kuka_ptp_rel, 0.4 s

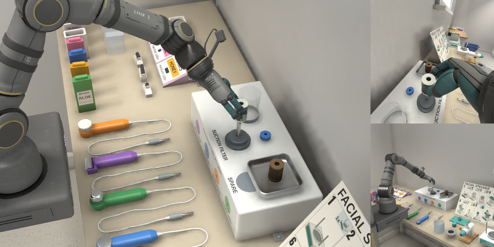R joints -30 29 -19 98 -55 47 157, 589 -1 116, 61 -3 -79, -4 -100 0, 25, tips 13 19 104, 17 57 105, 3 57 105. Torso joints 567. Base. Camera 248 -866 960, 17 70 -70, 97 -25 -1

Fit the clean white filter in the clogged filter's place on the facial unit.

PTP_REL {A1 -0.75, A2 4.54, A3 -0.98, A4 0.99, A5 -2.14, A6 -3.36, A7 5.59}
GRIP(10.0)
